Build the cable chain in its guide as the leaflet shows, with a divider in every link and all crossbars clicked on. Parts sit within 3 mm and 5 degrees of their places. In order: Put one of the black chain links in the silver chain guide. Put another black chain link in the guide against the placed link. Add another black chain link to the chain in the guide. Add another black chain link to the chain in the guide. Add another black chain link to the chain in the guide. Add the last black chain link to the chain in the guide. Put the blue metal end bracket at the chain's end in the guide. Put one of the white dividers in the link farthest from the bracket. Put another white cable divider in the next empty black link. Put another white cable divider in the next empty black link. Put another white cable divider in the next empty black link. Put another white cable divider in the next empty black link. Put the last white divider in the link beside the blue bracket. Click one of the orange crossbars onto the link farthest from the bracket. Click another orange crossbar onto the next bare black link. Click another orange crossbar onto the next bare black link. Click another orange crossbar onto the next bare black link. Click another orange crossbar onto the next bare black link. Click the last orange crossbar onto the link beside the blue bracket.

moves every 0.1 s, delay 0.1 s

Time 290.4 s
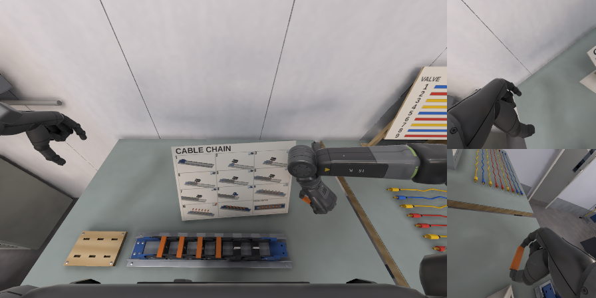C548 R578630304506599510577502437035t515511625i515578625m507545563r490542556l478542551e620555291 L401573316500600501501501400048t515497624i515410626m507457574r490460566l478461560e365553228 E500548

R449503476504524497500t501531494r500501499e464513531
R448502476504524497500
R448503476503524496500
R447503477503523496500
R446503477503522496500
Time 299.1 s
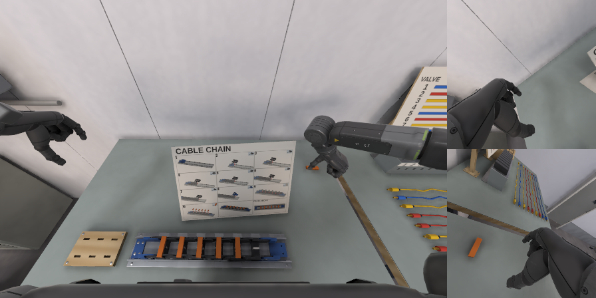C548 R605627342500600499596500472059t515496624i515597625m506544574r490540566l479539559e621550289 L401573316500600501501501400048t515497624i515410626m507457574r490460566l478461560e365553228 E500548

R519516549501485500500
R515524537501488499500
R510528525501491499500
R505526513501494500500
R502520506502496500500
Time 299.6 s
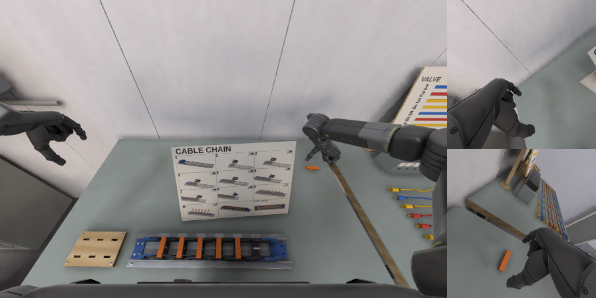C548 R611638359500600499600500490059t515496624i515597625m506544574r490540566l479539559e614556296 L401573316500600500501500400048t515497624i515410626m507457574r490460566l478461560e365553228 E500548

R500514502
R500508500501499499500
R500504500
hold
hold
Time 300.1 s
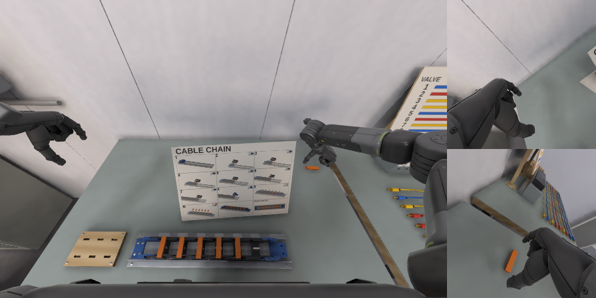C548 R611643359500600500600500492059t515496624i515597625m506544574r490540566l479539559e613558297 L401573316500600500501500400048t515497624i515410626m507457574r490460566l478461560e365553228 E500548

R501500500
hold
hold
R500499499
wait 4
R500499499
hold
hold
hold
R500508499500499501500t500505500i500495500
R500516499
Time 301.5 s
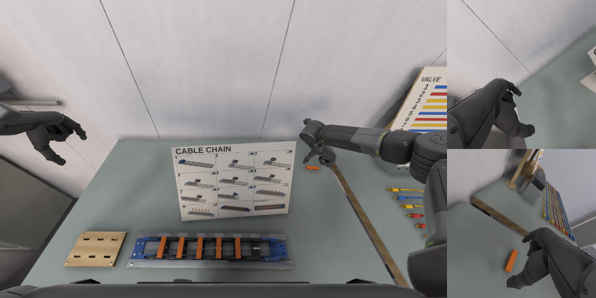C548 R611643359500600501600500493059t515496624i515597625m506544574r490540566l479539559e613558297 L401573316500600500501500400048t515497624i515410626m507457574r490460566l478461560e365553228 E500548

R500520498i500496500
R500517499t500504500i500496500
R500512500t500505500i500495500
R500507500
R501503499t500504500i500496500
